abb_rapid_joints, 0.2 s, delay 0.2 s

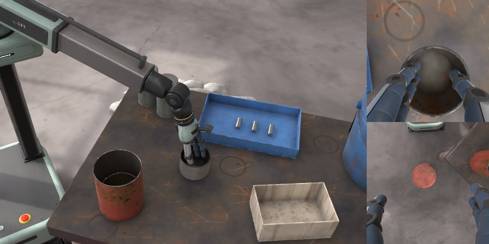R joints -16 108 235 0 -108 -74, 650 1 1154, 0 0 -100, 0 100 0, 126, tips 0 -75 146, 12 74 147, -12 74 147. L joints 38 74 267 0 -57 90, 628 626 782, 24 19 -95, 61 -79 0, 49, tips 0 45 153, 12 -21 157, -12 -21 158. Torso joints 690. Camera 1403 112 1813, -62 37 -69, 49 87 3
T_ROB_R: MoveAbsJ [-15.8,107.7,234.6,0.0,-107.7,-74.2], vmax, fine, tool0;
T_ROB_R: g_MoveTo 126.1;
T_ROB_R: Set_thumb [0.0,-74.9,145.6];
T_ROB_R: Set_index [11.5,73.6,146.7];
T_ROB_R: Set_middle [-11.5,73.6,146.7];
T_ROB_L: MoveAbsJ [38.2,74.4,266.6,-0.1,-56.7,89.6], vmax, fine, tool0;
T_ROB_L: g_MoveTo 49.1;
T_ROB_L: Set_thumb [0.0,45.1,153.2];
T_ROB_L: Set_index [11.5,-20.7,156.8];
T_ROB_L: Set_middle [-11.5,-21.4,157.5];
Set_torso [689.6];

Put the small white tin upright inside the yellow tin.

T_ROB_L: MoveAbsJ [38.1,75.3,269.1,-0.3,-68.8,90.2], vmax, fine, tool0;
T_ROB_L: g_MoveTo 84.0;
T_ROB_L: Set_thumb [0.0,67.1,148.2];
T_ROB_L: Set_index [11.5,-38.7,157.8];
T_ROB_L: Set_middle [-11.5,-30.9,157.6];
